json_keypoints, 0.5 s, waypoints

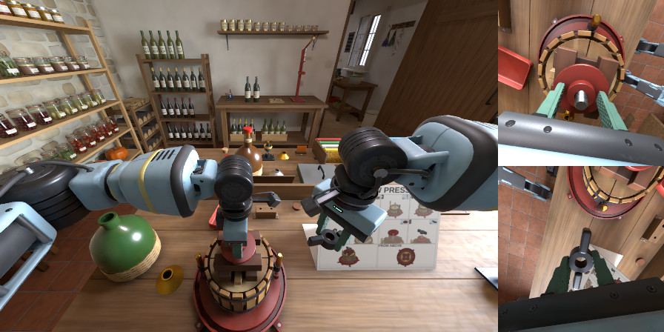R 381 -178 301, 0 0 -100, 83 56 0, 35. L 411 27 233, 0 0 -100, -100 0 0, 55. Base. Camera 167 0 637, 83 0 -56, 0 -100 0
{"right": {"points": [380.9, -178.0, 420.9, 358.3, -193.8, 301.0, 403.8, -163.0, 300.9]}, "left": {"points": [411.0, 27.2, 353.1, 373.8, 27.1, 233.1, 448.3, 27.4, 233.1]}, "base": [0.0, 0.0, 0.000]}

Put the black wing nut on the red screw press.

{"right": {"points": [380.8, -177.9, 421.7, 362.4, -190.9, 301.7, 399.6, -165.7, 301.7]}, "left": {"points": [410.9, 29.2, 377.1, 373.3, 29.3, 257.2, 447.8, 29.6, 257.0]}, "base": [0.0, -0.2, 0.000]}
